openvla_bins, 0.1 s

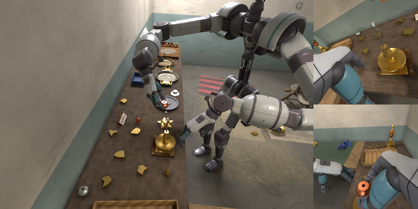R 31 -5 909, 52 74 42, -22 59 -78, 24, tips 21 26 153, 22 86 155, 9 55 79. L 186 181 917, -3 79 61, 90 -24 36, 119, tips 22 14 152, 30 -130 154, 6 -130 154. Base. Camera 839, 4 -79 -61

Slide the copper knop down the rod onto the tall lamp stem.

133 138 121 128 128 128 20 128 128 128 128 128 128 128 128 128 128 128 128 128 128 128 255 128 128 128 128 128 128 128 128 128 128 128 128
